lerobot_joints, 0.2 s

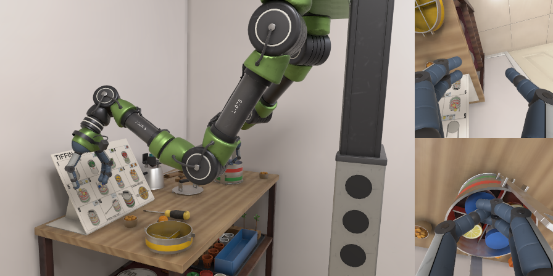R joints 40 44 40 -35 -99 -66, 498 -649 919, 3 0 -100, 91 42 3, 0, tips 0 2 138, 12 -2 140, -12 -3 140. L joints 1 22 100 -37 -103 -126, 589 297 1056, -1 -2 -100, 34 94 -2, 65, tips 0 42 146, 12 -41 147, -12 -40 147. Torso joints 719. Base. Camera -119 1088 1342, 39 -91 -15, -92 -40 2
{"right_j1.pos": 40.2, "right_j2.pos": 43.9, "right_j3.pos": 39.5, "right_j4.pos": -35.2, "right_j5.pos": -99.4, "right_j6.pos": -65.9, "right_grip.pos": 0, "right_thumb_x.pos": 0.0, "right_thumb_y.pos": 2.5, "right_thumb_z.pos": 138.3, "right_index_x.pos": 11.5, "right_index_y.pos": -2.4, "right_index_z.pos": 140.0, "right_middle_x.pos": -11.5, "right_middle_y.pos": -2.5, "right_middle_z.pos": 140.1, "left_j1.pos": 1.0, "left_j2.pos": 22.5, "left_j3.pos": 100.0, "left_j4.pos": -37.3, "left_j5.pos": -103.2, "left_j6.pos": -126.0, "left_grip.pos": 52, "left_thumb_x.pos": 0.0, "left_thumb_y.pos": 42.0, "left_thumb_z.pos": 145.6, "left_index_x.pos": 11.5, "left_index_y.pos": -40.7, "left_index_z.pos": 146.6, "left_middle_x.pos": -11.5, "left_middle_y.pos": -40.5, "left_middle_z.pos": 146.7, "t1.pos": 719.3, "forward.pos": 0.0, "left.pos": 0.0, "turn_left.pos": 0.0}

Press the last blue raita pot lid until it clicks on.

{"right_j1.pos": 40.3, "right_j2.pos": 44.8, "right_j3.pos": 34.2, "right_j4.pos": -34.6, "right_j5.pos": -96.4, "right_j6.pos": -64.0, "right_grip.pos": 0, "right_thumb_x.pos": 0.0, "right_thumb_y.pos": 21.6, "right_thumb_z.pos": 126.6, "right_index_x.pos": 11.5, "right_index_y.pos": -17.4, "right_index_z.pos": 134.0, "right_middle_x.pos": -11.5, "right_middle_y.pos": -17.2, "right_middle_z.pos": 133.8, "left_j1.pos": 0.7, "left_j2.pos": 22.9, "left_j3.pos": 99.7, "left_j4.pos": -37.7, "left_j5.pos": -103.6, "left_j6.pos": -126.0, "left_grip.pos": 52, "left_thumb_x.pos": 0.0, "left_thumb_y.pos": 42.4, "left_thumb_z.pos": 145.6, "left_index_x.pos": 11.5, "left_index_y.pos": -41.1, "left_index_z.pos": 146.6, "left_middle_x.pos": -11.5, "left_middle_y.pos": -40.8, "left_middle_z.pos": 146.7, "t1.pos": 717.4, "forward.pos": -0.1, "left.pos": 0.0, "turn_left.pos": 0.0}
